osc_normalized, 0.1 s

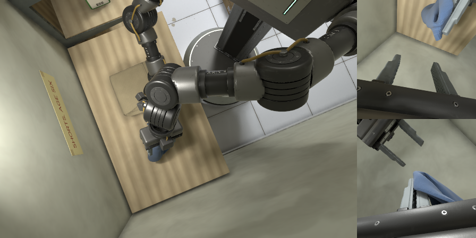R 608 -41 321, 55 57 61, 84 -42 -36, 3. L 651 -17 412, 41 17 -90, -79 56 -26, 60. Base. Camera 597 12 1226, -6 -4 -100, -54 84 0

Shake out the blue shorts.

[0.000, 0.000, 0.000, 0.000, 0.000, 0.000, 0.92, 0.000, 0.000, 0.000, 0.000, 0.000, 0.000, -0.10, 0.000, 0.000, 0.000]
